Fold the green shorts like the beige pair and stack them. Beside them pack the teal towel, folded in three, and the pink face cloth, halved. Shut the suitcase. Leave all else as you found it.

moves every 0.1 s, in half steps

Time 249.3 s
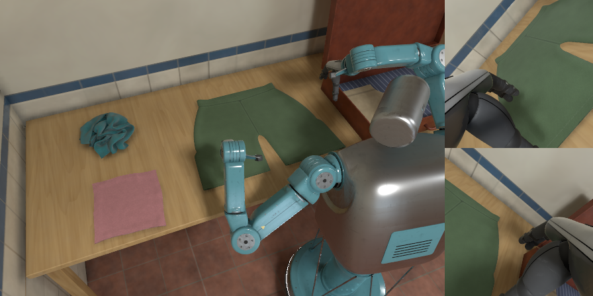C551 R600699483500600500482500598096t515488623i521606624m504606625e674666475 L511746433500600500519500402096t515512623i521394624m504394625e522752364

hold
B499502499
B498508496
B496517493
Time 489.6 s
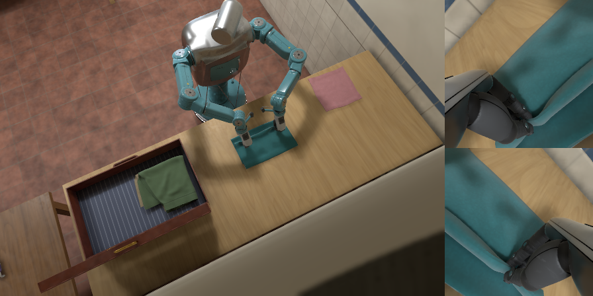C571 R523898394491598519543522412000t515535625i521550625m503549626e449825425 L569898417490598519457478588000t514465625i521450625m504452626e594843496

hold
R497498506t504533485i497480490m502491494 L497500506t504468486i497520490m501509495
R495498513t502511495i499500498m501508499 L495500511t502489495i500497500m500491499
R492498515t500486499i500524501m500523500 L492498515t501514500i500477501m500477501
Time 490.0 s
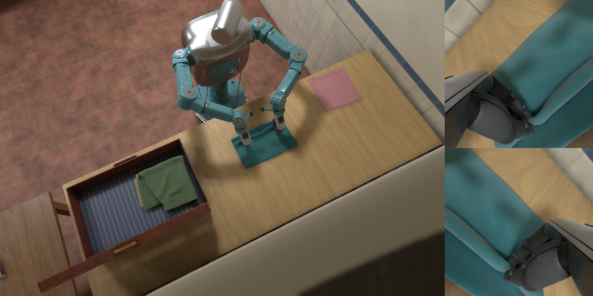C571 R522897396491598519543521412003t515536624i521553626m505555626e448824425 L568898418490598519457479588002t515464624i522447626m504447625e595843497

R492498515t500476499i500530500m499526500 L492498515t500524500i500473500m500469500
R493498513t500473500i499525499m499525499e494484503 L495496513t500528500i499476499m500475499
R493496513t500485500i500514499m500514499e494484503 L494496515t500515500i499485499m500486499
R492496515t500495500m500506499 L492498515
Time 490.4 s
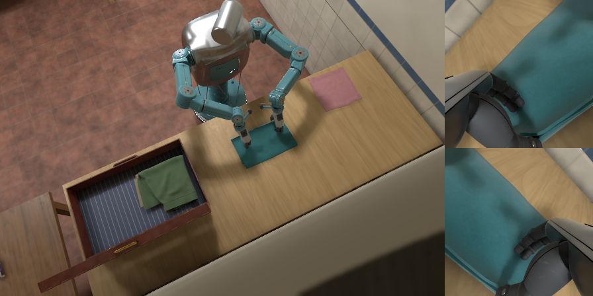C571 R521897399491598519543521412056t515511624i521581625m504582625e446821425 L567897422490598519457479588056t515489624i521419626m504418625e597843498

R493496513i500502500m500501500 L493498513t500500501i500497500m500499500
R493498513t500501500 L493496513t500499500
R492496515 L495496513e505490507
R492496515 L492496515
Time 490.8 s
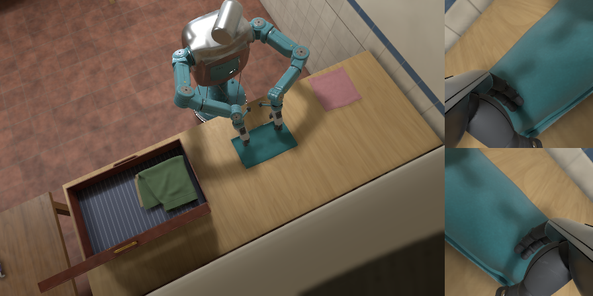C571 R519896402491598519543521412056t515511624i521582625m504582625e444820425 L565896425490598519457479588056t515489625i521418626m504418625e598842500

R494496515 L492496515
R495496513 L492496515502500500500
R493494513 L493494513
R493494513 L493494513
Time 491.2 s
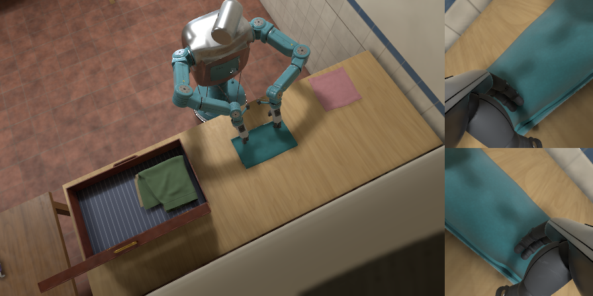C571 R518895405491598519543521412056t515511624i521582625m504582625e443818426 L564895428490598520457478587056t515489625i521418626m504418625e599841501

R492496515 L492494515
R492496515 L494496515
R492494515 L493496513
R493494513 L493494513
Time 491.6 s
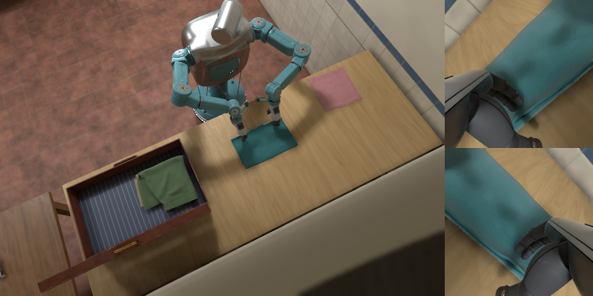C571 R516894408491598519543521412056t515511624i521582625m504582625e441817426 L562894431490598520457478587056t515489625i521418626m504418625e600840502

R493496513 L492494515
R495496513 L495496513
R495496511 L495496511
hold
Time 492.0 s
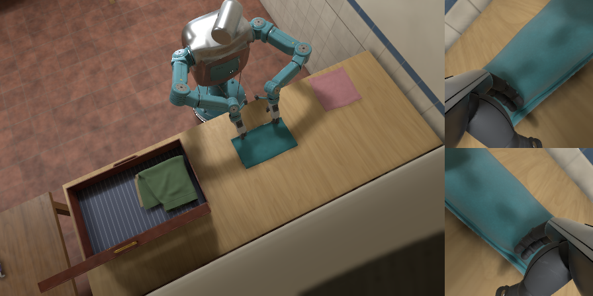C571 R515893411491598519543521412056t515511624i521582625m504582625e439816426 L561893434490598519457478587056t515489625i521418626m504418625e601840503

hold
hold
R500496500498500500500t500498500i500502500m500502500 L500498500498500500500t500502500i500498500m500498500
R500492500496500498500 L500494500494500497500
R502490498492500495500 L500490498490500495500
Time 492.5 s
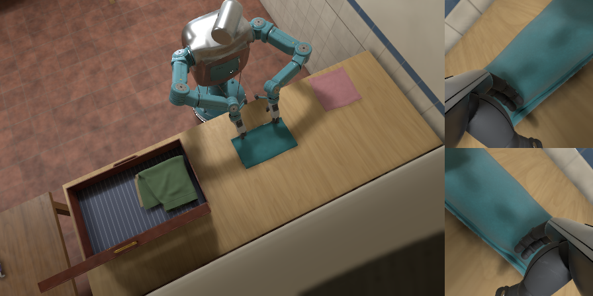C571 R515892411491598518543520412058t515511624i521583625m504583625e439815426 L561893434491598519457479588057t515489625i521417626m504417625e601840504

R502492496490498495500 L503492494489500495500
R503496492487500495500 L505496490487500495500
R505500489485500492500 L507500489485500492500
R508502485483500492500 L508502485485500492500
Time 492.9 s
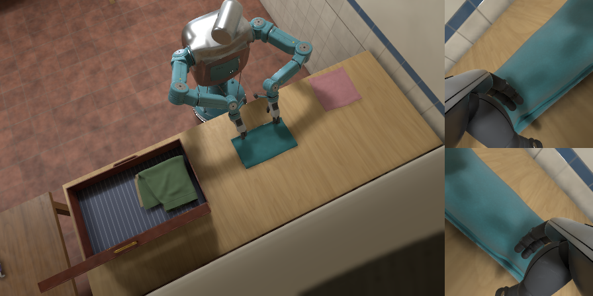C571 R516891409496600509544510411060t515510624i521584625m504584625e438814427 L562891431496600508456491589059t515490625i521416626m504416625e602840505

R508504483483500492500 L508504483485500492500
R510506483483500492500 L508506483483500490500e500500500
R510508483483500490500 L508508483483500490500
R508514485485500490500 L508512483483500492500
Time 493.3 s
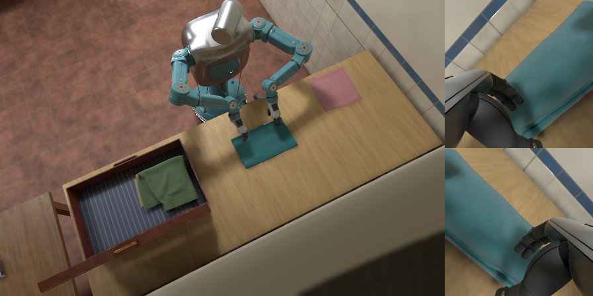C571 R518892405501600497544497410060t515510624i521584625m504584625e439816426 L564892428502600497456503590059t515490625i521416626m504416625e602840505

R507520487485500492500e508512497 L506520485485500494500
R505524489487500495500 L505524490487500495500
R503524494490500495500 L502526496490500495500
R500524498 L500524498
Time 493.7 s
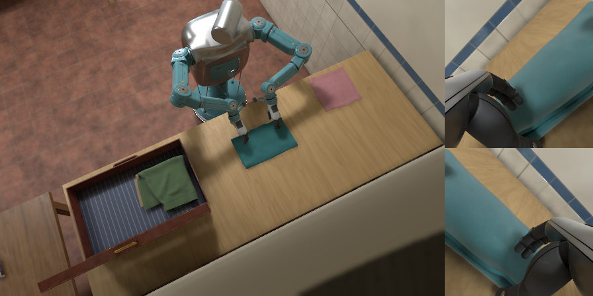C571 R519897402507599487544485411060t515510624i521584625m504584625e440819425 L565897425507599486456515589059t515490625i521416626m504416625e602844506

R500520498 L500520498
R500516500 L502516500
R500512500 L500512500
L500508500
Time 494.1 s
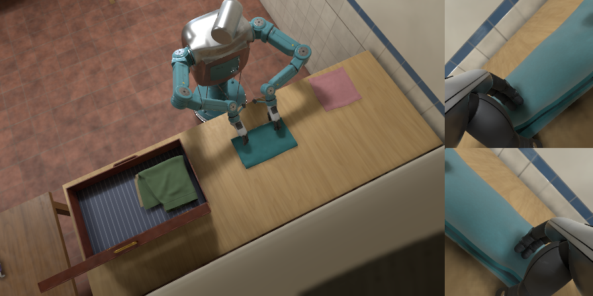C571 R519900402507599486544484411060t515510624i521584625m504584625e441821424 L565900424507599486456516588059t515490625i521416626m504416625e602846505

R500502500
hold
hold
R500500498498500500500t500506500i500495500m500495500 Lt500495500i500504500m500505500
R500500496 L502504498498500498500
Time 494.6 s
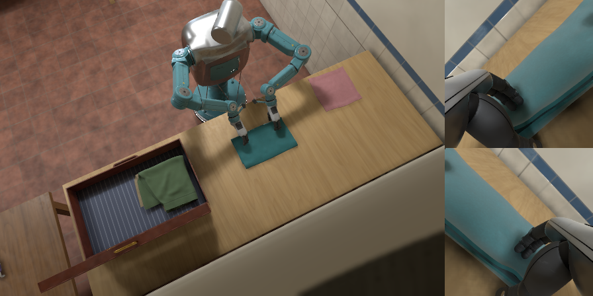C571 R519901402507599485544484412058t515511624i521583625m504583625e441822424 L565901424507599486456516588058t515490625i521417626m504417625e602846505

R503502494498500500500i500495500m500495500 L502504496i500505500m500505500
R503502494498500498500t500504500i500495500m500495500 L503504494496500498500t500496500i500505500m500505500
R503502494496500498500t500504500i500495500m500495500 L505504494t500496500i500505500m500505500
R503500494i500495500m500495500 L505504494496500498500t500496500i500505500m500505500
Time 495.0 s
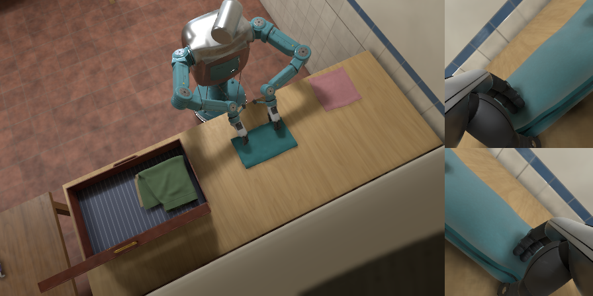C571 R520901401508598483543481412045t515517624i521576625m504577625e441822424 L566901423508598484456518588049t515486625i521423626m504423625e602847505

R503500494496500500500t500504500i500495500m500495500 L505504494496500498500t500496500i500505500m500505500
R502500496496500498500t500504500i500495500m500495500 L503504494496500498500t500495500i500506500m500505500
R502502496496500498500t500504500i500495500m500495500 L503504494494500497500i500506500m500505500
R503502494494500497500t500504500i500495500m500495500 L503504494494500497500t500495500i500506500m500505500
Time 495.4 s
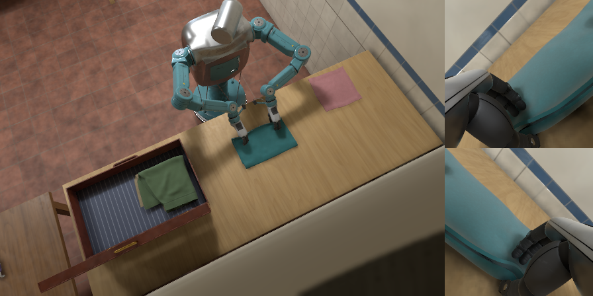C571 R520901400510598481543479412036t515520624i521571625m504571625e441823424 L566900422509598481457522588039t515483625i521429626m504429625e602847505

R505502494494500497500t500504500i500495500m500495500 L505504494494500497500t500495500i500506500m500505500
R503502494494500497500t500504500i500495500m500495500 L505506494492500497500t500495500i500507500m500505500
R503500494492500495500t500505500i500495500m500495500 L502506496492500495500t500494500i500507500m500506500
R502502496490500495500t500505500i500495500m500494500 L502506496492500495500t500494500i500507500m500506500
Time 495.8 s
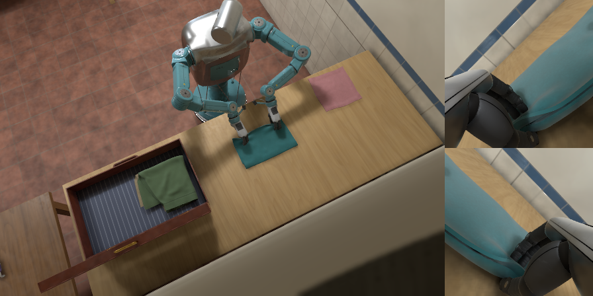C571 R521901398512596476543473414027t516524625i521565626m504566626e442824424 L567900421512596476457527586029t515479625i521435626m504434626e602848506

R503502494490500495500t499506500i500494500m500494500 L503506494490500495500t500494499i500508499m500506499
R503502494490500495500t499506500i500494500m500494500 L504508496489500495500t500493499i500509499m500506499
R503502494492500497500t499507499i500493499m500494499 L504506496490500495500i500508499m500506500
R503502494494500497500t499503499i500492499m500493499 L505506494t500499500i500503499m500505500e500500496
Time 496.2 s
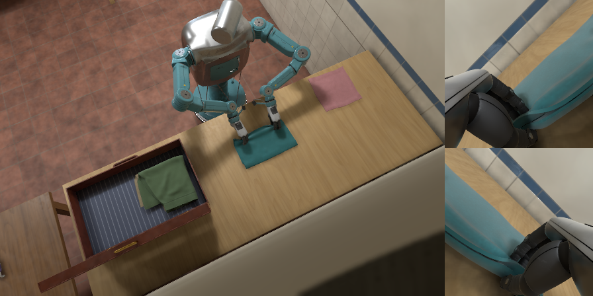C571 R522900397515594470542466416020t516526625i521561626m504561626e442826423 L567900420514594469458534584021t515476625i521441626m504439625e602850506

R503502494i500493499m500493499e506498501 L505506494m500506500
R503502494500500500500i500493499m500494499e502496500 L504506496m500507499
Ri500493499m500493499e502500500 Lm500507499
Ri500493499m500493499 Lt500490498i500504498m500503498
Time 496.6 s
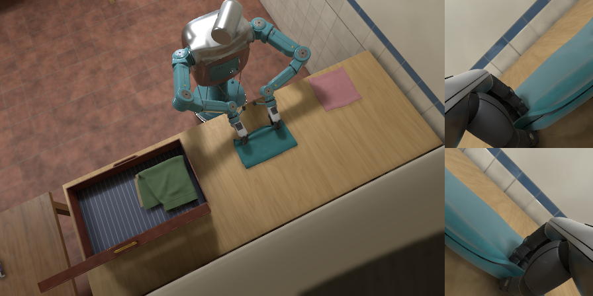C571 R522900396516594468541465416017t516523625i521556626m504555626e442826423 L568900419515594468459535584020t516478625i521442626m504444626e602849505

Ri500497499m500498499 L502508498t501477494i499512495m501507496
Rt500519496i499490496m501494497 Lt503466489i498519492m501511494
Rt502532490i498482492m501490495 Lt503464486i498521491m501512494
Rt503540484i498477488m501487493
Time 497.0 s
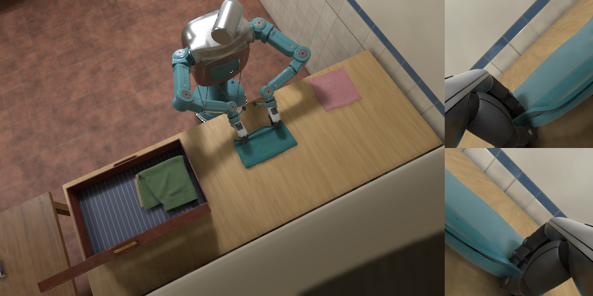C571 R522900396516594468541465416011t517527625i521552625m504553625e442826423 L568900419515594468459535584011t517472624i518447624m504447624e602850505

Ri498478489 Lt502467486i501519491m501511495
Lt501466486i498519491
Ri498478489m501488494 Li498520491m500512495
Rt503536485i498477489 Lt501465486
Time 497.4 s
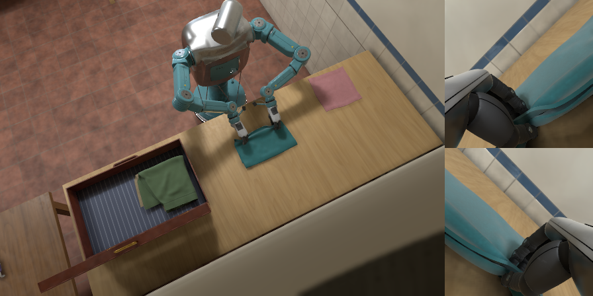C571 R522900396516593468541464416008t517529624i521552625m504552625e442826423 L568900419516594468459535584010t518472624i522448624m506447625e602850505

Li498521490m499513494
Rt502537485i497476489m500487494 Lt501464485i499521490m499513494
Ri498476488
R500502500t503538484m502486494 L500502500t502463485i499522490m501513494
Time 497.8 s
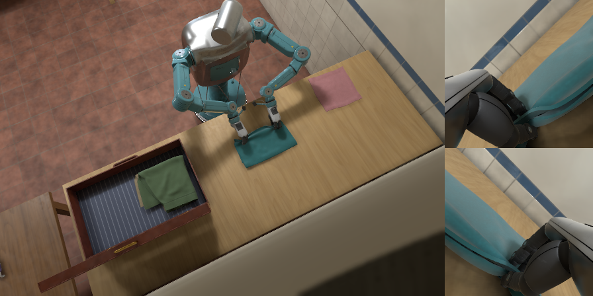C571 R522900396516593468541464416008t517528625i521551626m502551625e442826423 L568900419515593468459535584009t518472625i520448625m502449625e602849505

R500494498t503540484i497476488 L502494498
R500484496t503540483i497476487 L502484496t502461484i498522489m504512494
R503472492t503541483i497475487m504487493 L503472494i498523489m504513494
R505460490 L505460490
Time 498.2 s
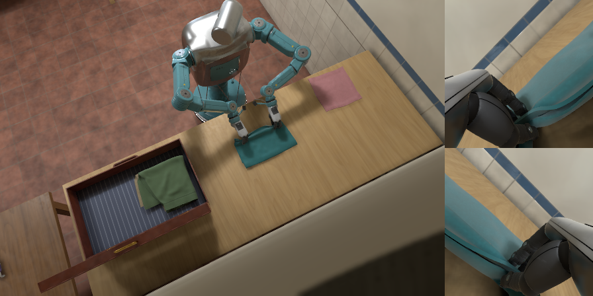C571 R523897395516594468541465416007t517527625i521549625m502549626e442824424 L568897418515594469459535584008t518473625i521450625m502451625e602848505

R507452487 L507452487t501459483
R508448481m504487493 L510450483i497523488m503513493e498470496
R510450479498500500500 L510450479498500500500e496468496
R513450477 L511450477t501457483m503513493
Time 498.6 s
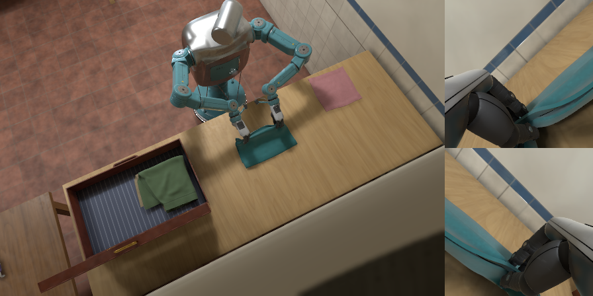C571 R524886392516593468542464416007t517527625i521549625m502549626e440818425 L570886414515593468459536584008t519474625i521451625m505451626e602842505

R513450475498500498500 L513450475498500498500
R513454473 L513452473
R513454471498500500500 L513454473498500500500t501457482m502514492
R515454471498500500500 L515454471498500500500i496524487
